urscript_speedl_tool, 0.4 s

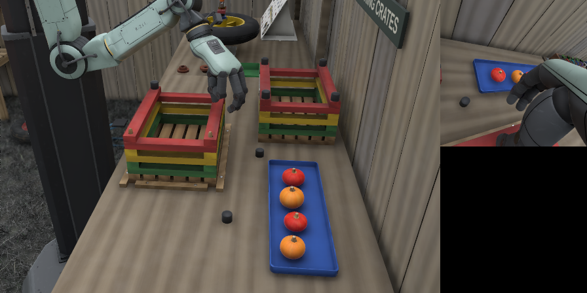R 12 461 994, 0 100 0, 67 0 -74, 50, tips 20 21 148, 31 91 150, 9 90 150, -13 48 80. Base. Camera 1483, 0 52 86, 100 0 0

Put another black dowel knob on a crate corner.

speedl(in_tool([0.096, 0.080, 0.093, 0.01, -0.01, -0.28]), a=5)
rq_move(143)
set_thumb([0.000, 0.000, 0.000])
set_index([0.000, 0.000, 0.000])
set_middle([0.000, 0.000, 0.000])
set_ring([0.000, 0.000, 0.000])
set_base([0.000, 0.000, 0.000])
